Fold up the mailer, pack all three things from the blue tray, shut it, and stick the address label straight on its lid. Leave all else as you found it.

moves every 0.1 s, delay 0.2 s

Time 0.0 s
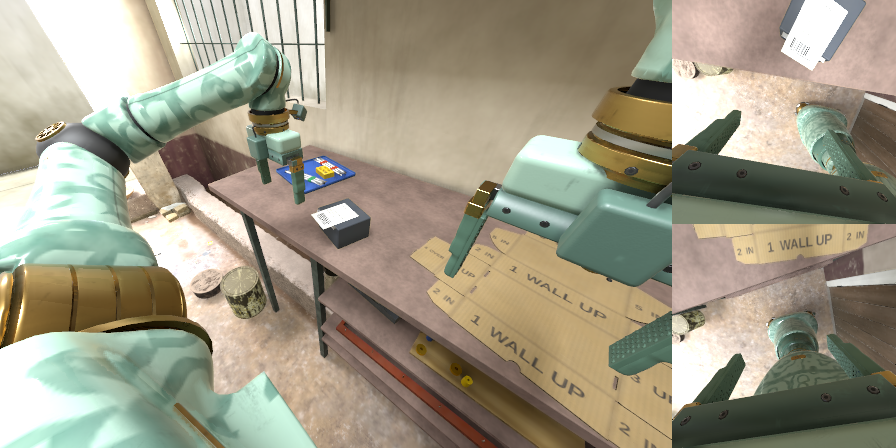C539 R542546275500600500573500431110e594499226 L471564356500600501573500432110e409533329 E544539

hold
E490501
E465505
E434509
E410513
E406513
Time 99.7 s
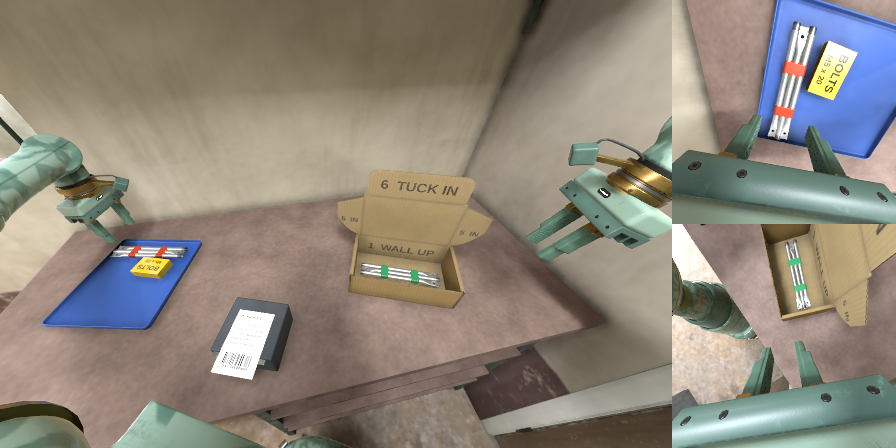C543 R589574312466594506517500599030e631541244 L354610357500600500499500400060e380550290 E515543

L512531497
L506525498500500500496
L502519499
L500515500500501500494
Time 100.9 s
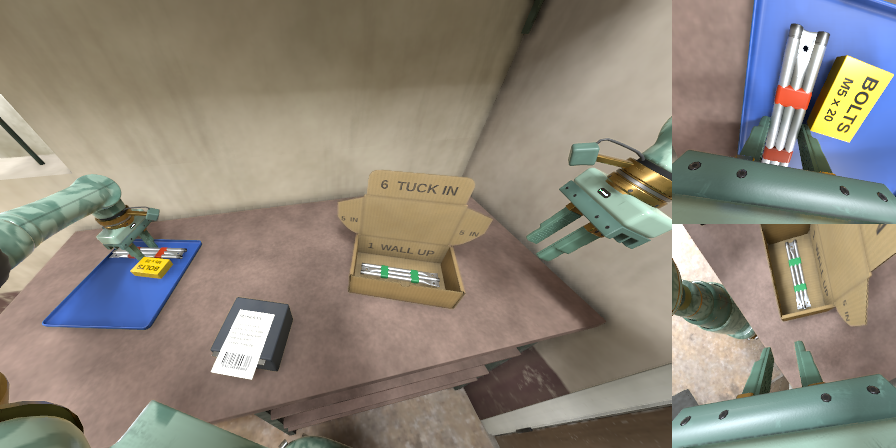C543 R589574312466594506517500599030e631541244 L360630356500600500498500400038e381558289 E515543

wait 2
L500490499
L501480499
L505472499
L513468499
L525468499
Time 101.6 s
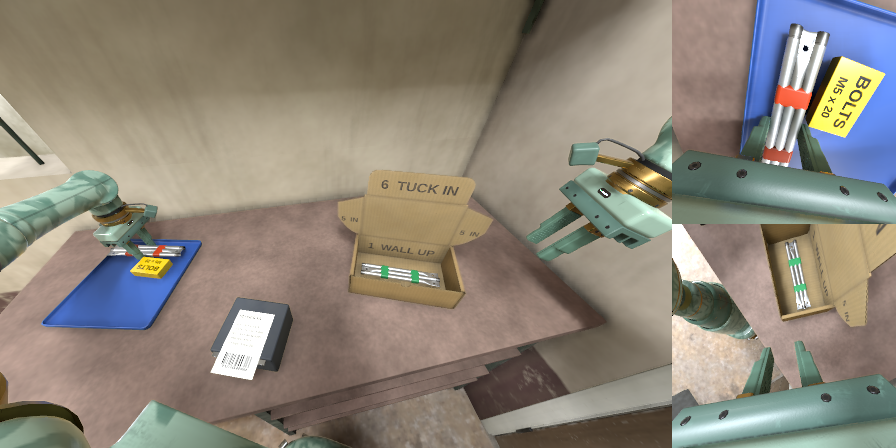C543 R589574312466594506517500599030e631541244 L360626355499600500498500400038e380556287 E515543

L537471498
L543476497
L545481496499501499500
L548488496500502498500
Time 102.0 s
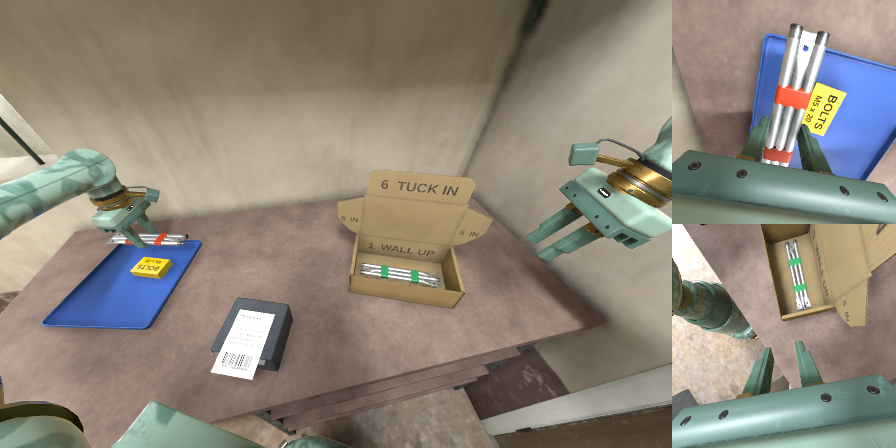C543 R589574312466594506517500599030e631541244 L373612355499600500498500400038e376550283 E515543

L550494496500502499500e502497504
L551496496500502499500
L551496497500503499500
L551497496500503499500
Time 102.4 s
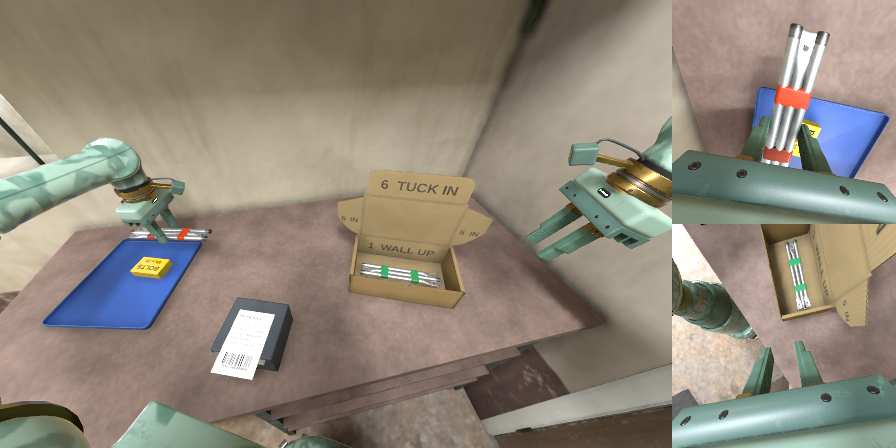C543 R589574312466594506517500599030e631541244 L391608354499600501496501400038e376549283 E515543

L550496496501503499500
L551496496501503499500
L550496496
L550496496500502500500
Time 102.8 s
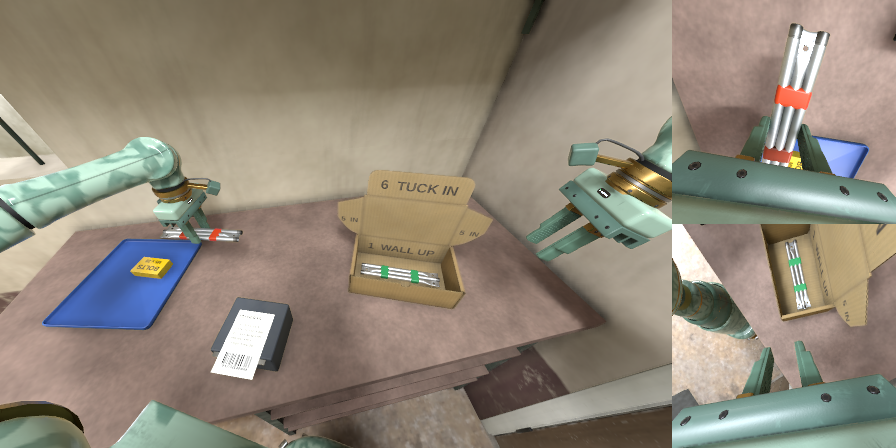C543 R589575312466594506517500599030e631541244 L413607353500600502492502400038e379551288 E515543

L549496496500503500500
L550496497501503499500
L549497496501503499500
L549496496501503500500
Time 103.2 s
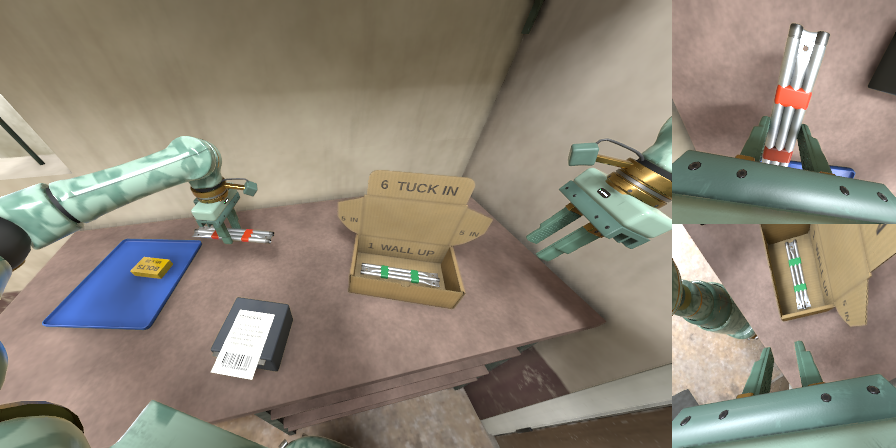C543 R589575312466594506517500599030e631541244 L435605351500600503489502401038e387554297 E515543

L549496496500503500500
L550496495
L550497495501502499500
L549499494
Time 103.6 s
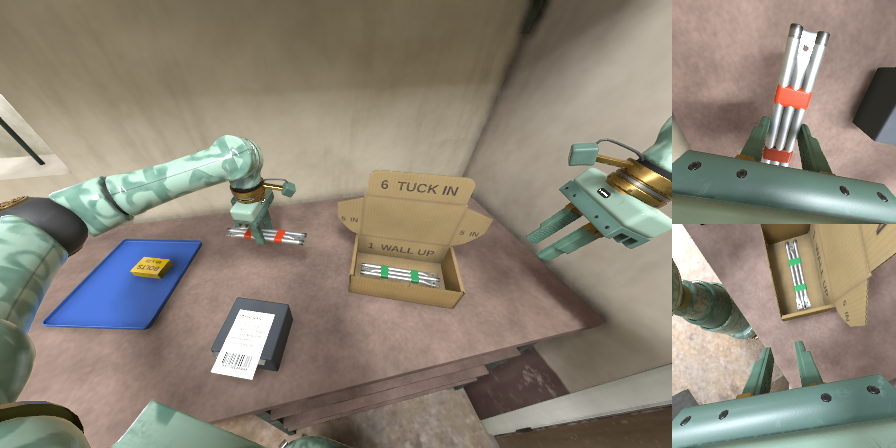C543 R589575312466594506517500599030e631541244 L456604350500600504484504401038e398556306 E515543

L549500492
L549500492500500500500
L549500492
L549499492
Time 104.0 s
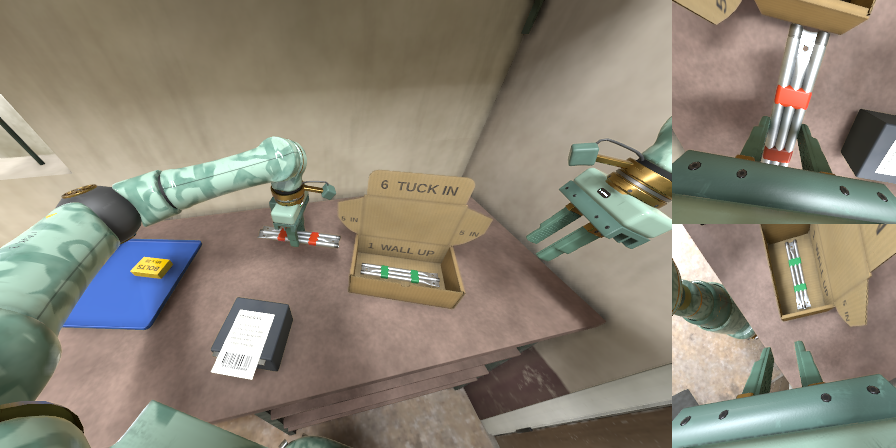C543 R589575312466594506517500599030e631541244 L478604348501600504483504402038e414557314 E515543

L548500492
L548500492
L549500491
L549499492
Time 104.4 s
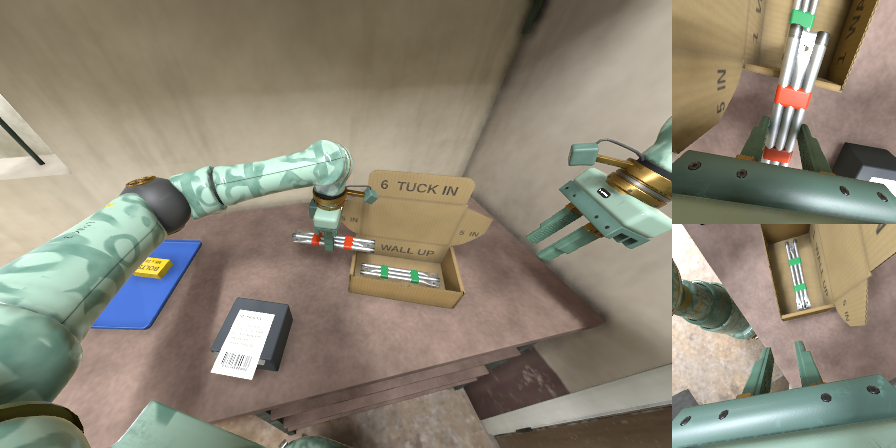C543 R589575312466594506517500599030e631541244 L500604345500600504483504402038e432556320 E515543

L549499492
L549500492
L547500493
L543500493
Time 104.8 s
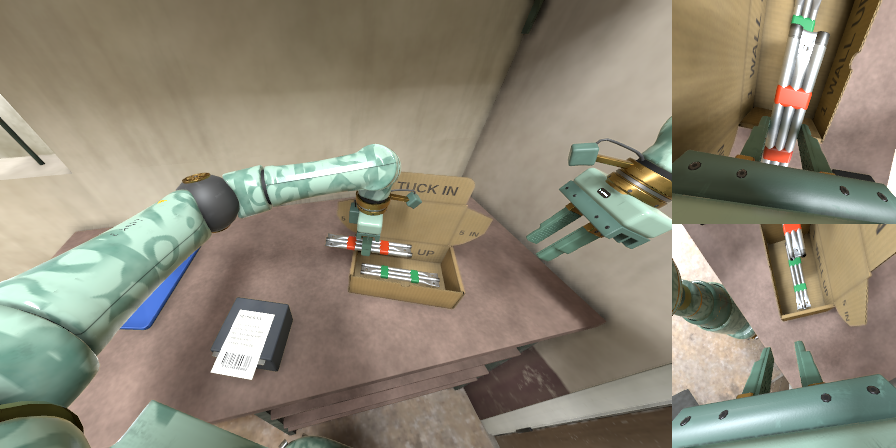C543 R589575312466594506517500599030e631541244 L524605342500600504483504402038e458555319 E515543

L537500494
L522499497
L508499499
hold
